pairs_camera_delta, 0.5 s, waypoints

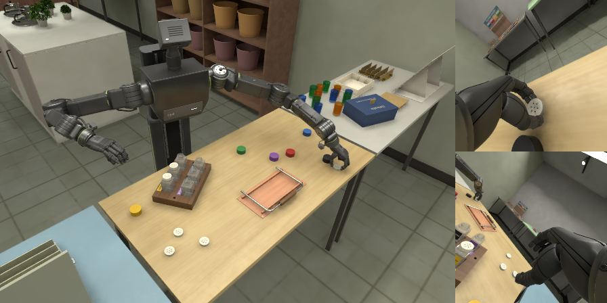R -382 30 1116, 45 80 40, 82 -20 -54, 55, tips 13 6 105, 18 73 106, 3 73 105, -10 73 102, -23 75 92. L 514 69 1484, -2 79 61, -91 -27 32, 31, tips 13 -17 104, 20 -61 105, 6 -61 105, -8 -34 55, -18 -33 50. Base. Camera 970, 2 -79 -61

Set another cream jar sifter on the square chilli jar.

R: position x=+0 y=+0 z=+0 grip=+1 thumb thumb_x=+0 thumb_y=+0 thumb_z=+0 index index_x=+0 index_y=+0 index_z=+0 middle middle_x=+0 middle_y=+0 middle_z=+0 ring ring_x=+0 ring_y=+0 ring_z=+0 little little_x=+0 little_y=+0 little_z=+0 | L: position x=+0 y=+1 z=+0 grip=-19 thumb thumb_x=+4 thumb_y=-38 thumb_z=-16 index index_x=-2 index_y=+20 index_z=-6 middle middle_x=-1 middle_y=+18 middle_z=-8 ring ring_x=+0 ring_y=+0 ring_z=-4 little little_x=+1 little_y=+0 little_z=-4 | base forward=+0 left=+0 turn_left=+0.0
